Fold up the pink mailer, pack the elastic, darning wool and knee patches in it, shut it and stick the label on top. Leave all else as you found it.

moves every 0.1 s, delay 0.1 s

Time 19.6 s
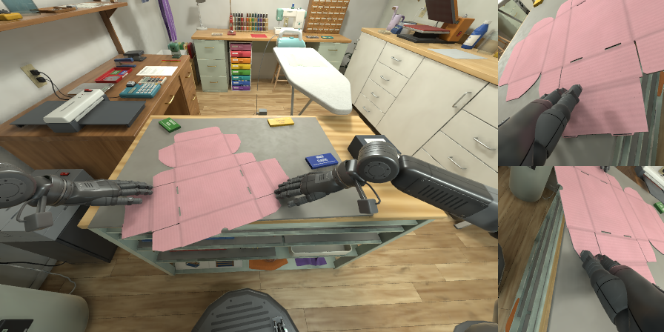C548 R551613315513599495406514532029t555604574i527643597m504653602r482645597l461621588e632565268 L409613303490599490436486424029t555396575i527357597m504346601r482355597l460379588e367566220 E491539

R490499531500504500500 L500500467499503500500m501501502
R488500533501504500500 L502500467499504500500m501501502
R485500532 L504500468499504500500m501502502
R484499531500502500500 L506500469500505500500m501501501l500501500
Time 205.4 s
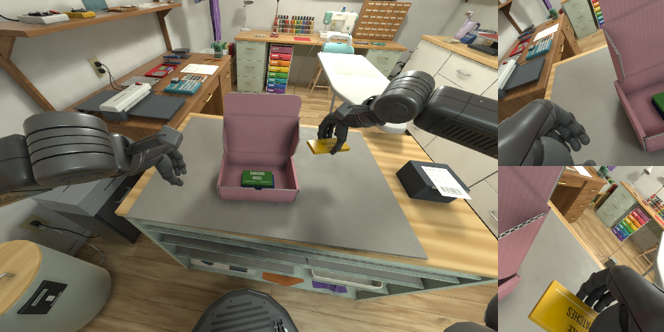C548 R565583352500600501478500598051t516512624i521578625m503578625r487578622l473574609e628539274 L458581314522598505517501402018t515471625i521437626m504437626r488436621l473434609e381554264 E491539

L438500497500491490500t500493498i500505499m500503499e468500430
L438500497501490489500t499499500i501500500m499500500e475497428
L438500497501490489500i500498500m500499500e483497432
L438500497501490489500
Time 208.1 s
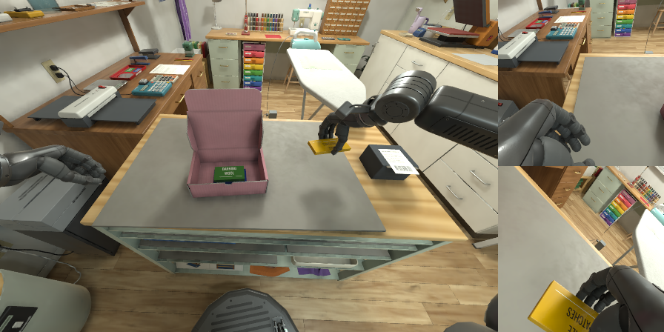C548 R566583352500600500478500598051t515512624i521578625m504578626r487578621l473574609e629539274 L411580313547587517543494410016t515469625i521438625m504438625r488437621l473435609e366552211 E491539

R497499500500499500500 B486484465
B494493484
hold
hold
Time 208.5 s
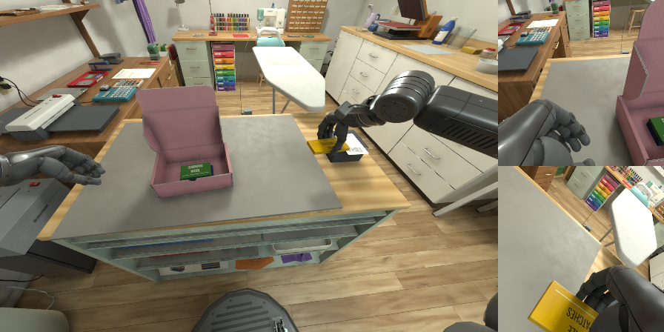C547 R564583352499600500477500597051t515512624i521578625m504578626r487578621l473574609e627539275 L409580313547587517543494410016t515469625i521438625m504438625r488437621l473435609e365552212 E491539

R499499501
hold
hold
hold
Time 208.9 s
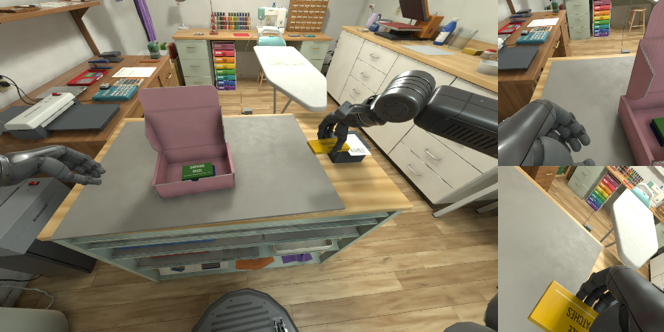C548 R565583352500600500477500597051t515512624i521578625m504578626r487578621l473574609e629539274 L410581313547587517543494410016t515469625i521438625m504438625r488437621l473435609e367552211 E491539

hold
hold
R480498493
R460498487
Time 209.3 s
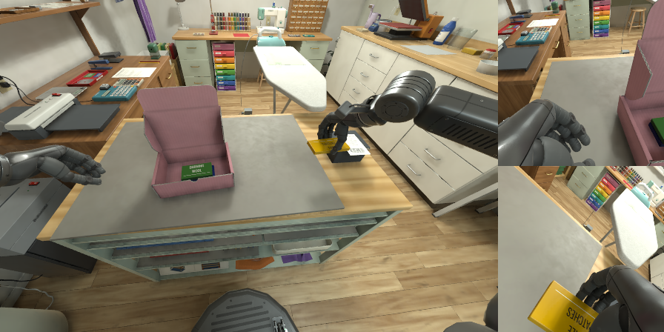C548 R565583352500600500477500597051t515512624i521578625m504578626r487578621l473574609e629539274 L410581313547587517543494410016t515469625i521438625m504438625r488437621l473435609e366552211 E491539

R447497483t501513499m500496499
R446497483e477483527
R448497483e474480527
R448497483
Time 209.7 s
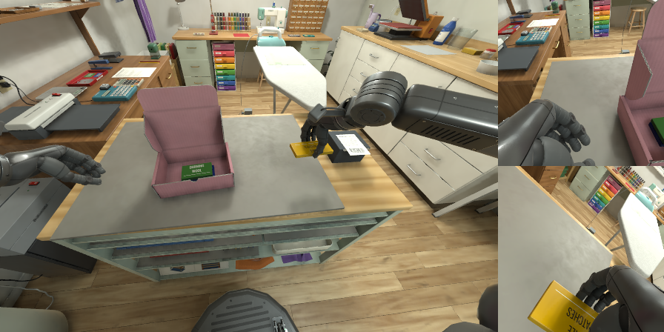C548 R548582347500600500477500597051t515512624i521578625m504578625r487578621l473574609e622534283 L410581313547587517543494410016t515469625i521438625m504438625r488437621l473435609e366552211 E491539

R449497484
R448498483
R448498484e459484528
R448498484e455483526
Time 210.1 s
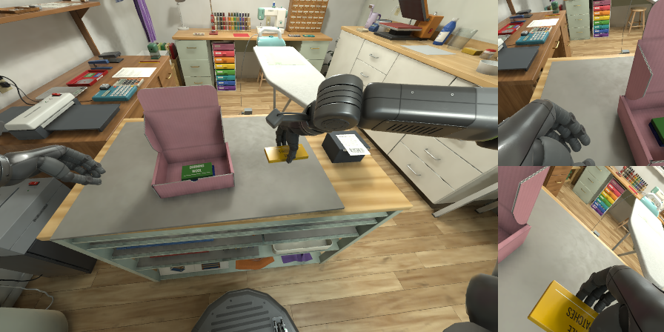C548 R527581340500600500477500597051t516512624i521578625m504578625r487578621l473574609e609528294 L410581313547587517543494410016t515469625i521438625m504438625r488437621l473435609e366552211 E491539

R449498484500501500500e451484524
R448498484e450487522
R448497485e448489519
R448497485e447491516
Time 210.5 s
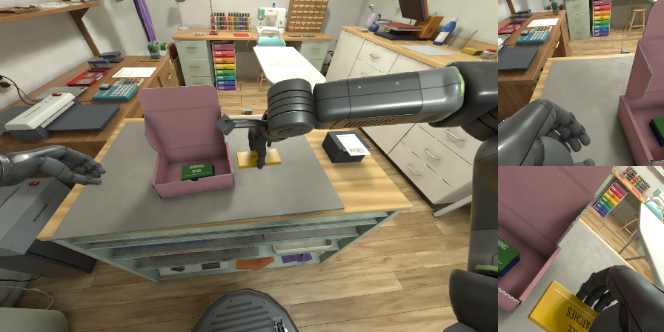C548 R509581335501600500478500598051t516512624i521578625m504578625r487578621l473574609e591522303 L410581313547587517543494410016t515469625i521438625m504438625r488437621l473435609e366552211 E491539

R448498486e446493513
R448499488e445494509
R447500493e445498507
R448499499e445501504
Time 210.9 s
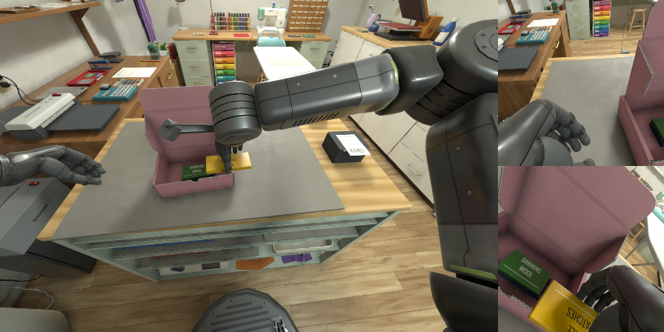C548 R486581329501600500478500598051t516512624i521578625m504578625r487578621l473574609e570518309 L410581313547587517543494410016t515469625i521438625m504438625r488437621l473435609e367552211 E491539

R452500511e453506503
R458505522e459512503
R469516530e468518505
R480530529e476522505
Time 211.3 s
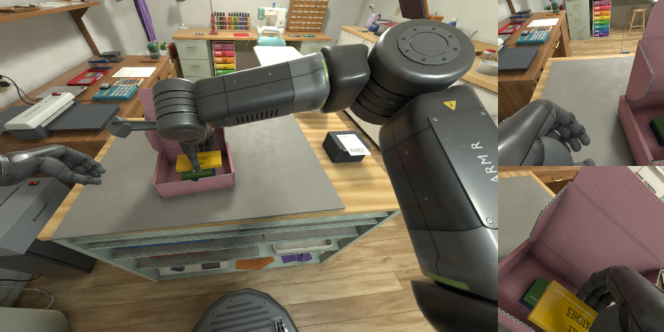C548 R466582332501600500478501598051t516512624i521578625m504578625r487578621l473574609e551520310 L410581313547587517543494410016t515469625i521438625m504438625r488437621l473435609e367552211 E491539

R490542522
R496547512
R500538504
R501523500
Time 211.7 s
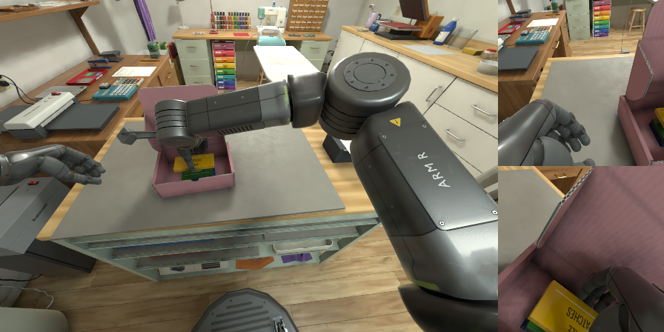C548 R460594340501600499478501598051t516512624i521578625m504578625r487578621l473574609e543530312 L411581313547587517543494410016t515469625i521438625m504438625r488437621l473435609e367552211 E491539

R501509499
hold
hold
hold
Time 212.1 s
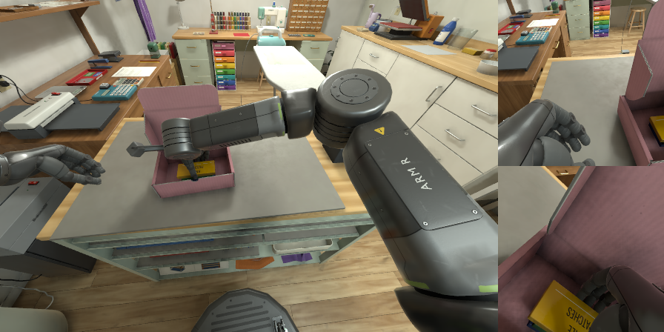C548 R459603341500600500478500598051t516512624i521578625m504578625r487578621l473574609e542534313 L410581313547587517543494410016t515469625i521438625m504438625r488437621l473435609e367552211 E491539

hold
R502499500
R503499500
hold
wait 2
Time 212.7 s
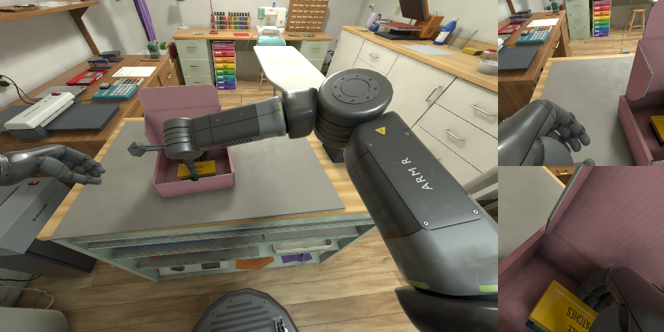C548 R460603341500600500478500598051t516512624i521578625m504578625r487577621l473574609e543534313 L410581313547587517543494410016t515469625i521438625m504438625r488437621l473435609e367552211 E491539

Rt499510499i499495500m500497499r501499500
Rt500503500i500498500m500499500
Rt500499500i500501500m500501500r500501500l500501500
Rt500499500i500501500m500501500r499501500l500502500
Rt500498500i500502500m500502500r499503500l500503500
Rt500498500i500502500m500503500r500503500l500503500
Rt500495500i500506500m500507500r500507500l500507500
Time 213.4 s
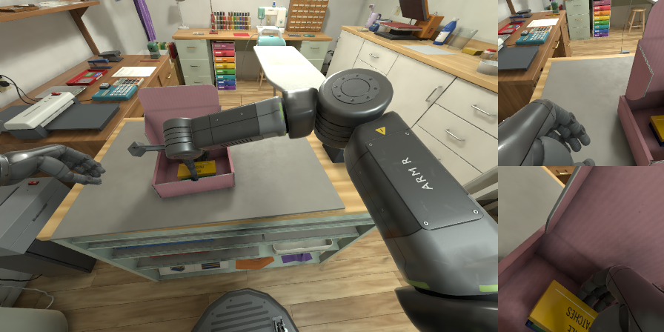C548 R460603341500600500478500598054t516510624i521580625m504579625r487578621l473575609e543534313 L410581313547587517543494410016t515469625i521438625m504438625r488437621l473435609e367552211 E491539

Rt499495500i500507500m500508500r500508500l500513500
Rt499497500
hold
R501495499
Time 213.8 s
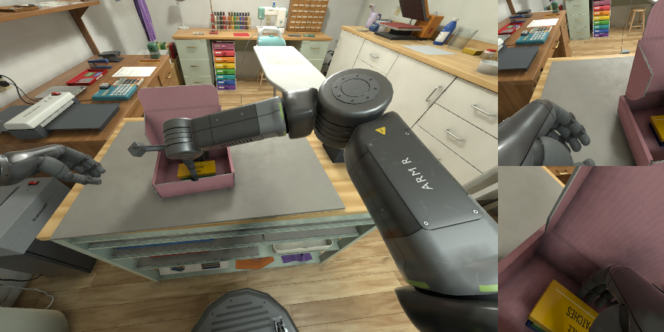C548 R460603341500600500478500598065t516505625i521586625m504586625r487586621l473586609e543534313 L410581313547587517543494410016t515469625i521438625m504438625r488437621l473435609e367552211 E491539

R502475497l500501500e503484496
R505455493502499501500t500501500e509473494
R510446481505496503500e518466493
R518456470507494503500
